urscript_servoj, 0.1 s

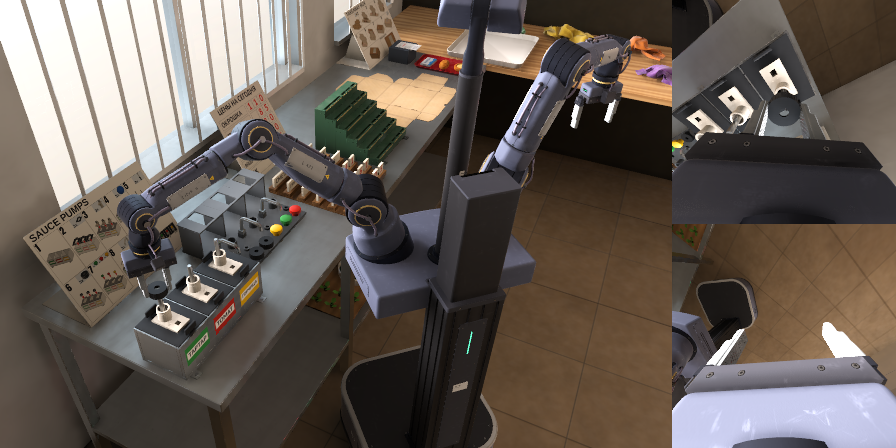R joints 42 -6 -20 87 -11 80 -62, 181 -566 377, 0 0 -100, 0 -100 0, 110. L joints 76 33 -42 58 29 77 78, -4 750 238, 1 0 -100, -17 99 -1, 44. Torso joints 579. Base. Camera -1102 655 1232, 75 -24 -62, -30 -95 0
servoj([0.7294, -0.0967, -0.3474, 1.5252, -0.1984, 1.3998, -1.0768]) # right
rq_move(0) # right
servoj([1.3277, 0.5838, -0.7332, 1.0121, 0.5100, 1.3450, 1.3687]) # left
rq_move(154) # left
set_torso([0.579])
set_base([0.000, 0.000, 0.0000])

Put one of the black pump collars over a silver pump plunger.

servoj([1.3278, 0.5887, -0.7316, 1.0159, 0.5118, 1.3374, 1.3666]) # left
rq_move(182) # left
set_base([0.000, 0.000, -0.0001])
